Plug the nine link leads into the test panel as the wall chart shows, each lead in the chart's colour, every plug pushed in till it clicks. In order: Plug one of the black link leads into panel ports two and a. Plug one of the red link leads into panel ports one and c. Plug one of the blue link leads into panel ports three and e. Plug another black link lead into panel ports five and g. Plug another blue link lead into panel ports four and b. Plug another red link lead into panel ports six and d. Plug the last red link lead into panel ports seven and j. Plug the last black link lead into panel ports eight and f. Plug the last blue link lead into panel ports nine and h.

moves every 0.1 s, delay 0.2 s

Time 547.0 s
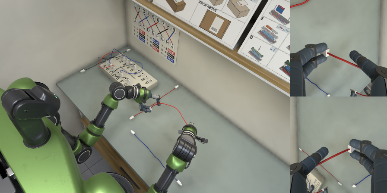C549 R555769419516587547473550418039t500472646i512528647m488528647e495780325 L513769464549586510585450517041t500529646i512471646m488471646e422780405

L499498499
hold
L499498499
Ri500500499 Li500499500m500499500
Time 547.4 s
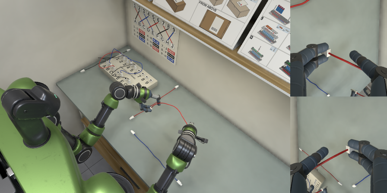C549 R555768419516587547473550418036t500472646i512525647m488525646e495779325 L513769465549586510585450517039t500529646i512473646m488473646e422780405

hold
Ri500501500
Rm500501500
Lm500499501
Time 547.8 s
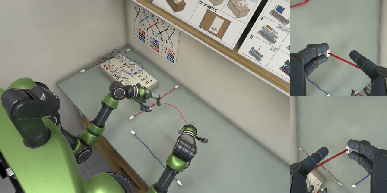C549 R554768419516587547473550418036t500472646i512525646m488525646e496779325 L513768464549586510585450517039t500529646i512473646m488473646e422780405

Li500499501
hold
hold
hold
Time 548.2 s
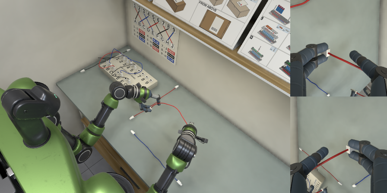C549 R554768419516587547473550418037t500472646i512526646m488526646e496779325 L513768464549586510585450517040t500529646i512472647m488472647e422780405

R495488504502499498500 L500488498502500498500
R489476509505496496500i500500501 L501476498505500495500i500500499m500501499
R479467515509489492500 L501468502507500493500
R472466519513482488500m500501501 L500467508507499492500i500501499
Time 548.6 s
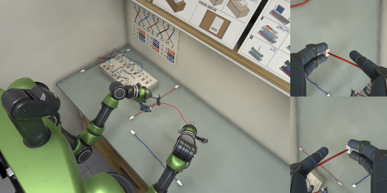C549 R554768419516587548473550418037t500472646i512526646m488526646e496779325 L513768464550586510585449517041t500529646i512472647m488472647e422780405

R467469520517476485500 L498470516507498492500
R467473519520475484500 L496473521506496492500
R467476518523477485500 L495477526506495492500
R469479518525480487500i500500499 L494479530505494492500
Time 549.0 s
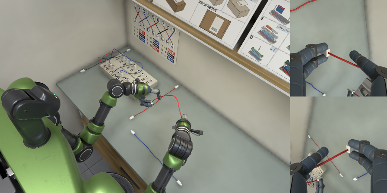C549 R547757425516578560493562422037t500472646i512526647m488527647e495779325 L513758467556581517580441513040t500529646i512472646m488472646e423779407

R472482519528485490500 L492482535505493492500
R475484522529490494500m500500499 L491483539505493492500
R477486528529497500500 L489485547505491492500
R478488535528503506500 L487486555505490492500
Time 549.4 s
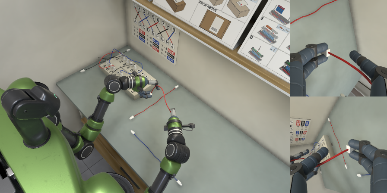C549 R536750432510557582521579442037t500472646i512526647m488527647e491781320 L512750476562574526574434514040t500529646i512472646m488472646e424779410

R480492542523509512500 L486489561504489492500
R482494548517513516500 L485491564504489492500
R485497550511516518500 L485494563503489492500
R486498549508517519500 L485497560503489493500m500499500
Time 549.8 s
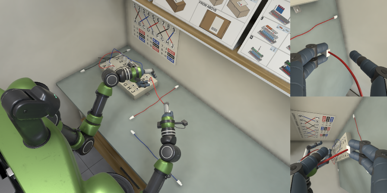C549 R529745443509529595518594470037t500472646i512526646m488526646e486782317 L508746494565567536566427518040t500529646i512472646m488472646e424777416

R488500546505518519500 L486500555502490495500
R489502543503519519500 L486501551501491496500i500500501
R489504544501520519500m500499500 L487503549500491496500
R488506546500522518500 L486505551500491496500i500500501
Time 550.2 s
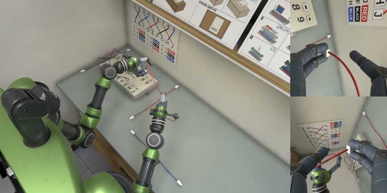C549 R525744459521522595493598479037t500472646i512526646m488526646e486780326 L503745514565561545557421523040t500529646i512472646m488472646e424775423

R486507552495524516500 L486509553499490496500
R484508557490526513500 L485513554498490497500
R483508559482525510500m500500501 L486516550497491498500m500500501
R483510559476523508500 L487517545497492499500m500501501
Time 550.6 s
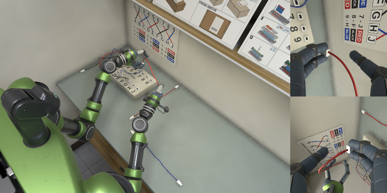C549 R521747475538528588469594484037t500472646i512526646m488526646e484776342 L499747531563558551551419529040t500529646i512472647m488472646e424771429

R485509553473519505500 L489517536497493499500i500500499
R488508546473514503500i500499500 L491517528497494500500m500501500
R490506536477509501500 L494516520497496501500
R491505528482504501500 L496514514496497501500
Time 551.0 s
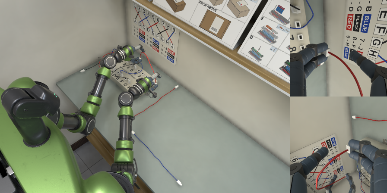C549 R516751494555550567455585474037t500472646i512526646m488526647e479759368 L494752547560559555547419536040t500529646i512472647m488472647e424768436

R494504518489501501500 L497510508
Rm500500499
R499500502 Lm500500499
L500499499
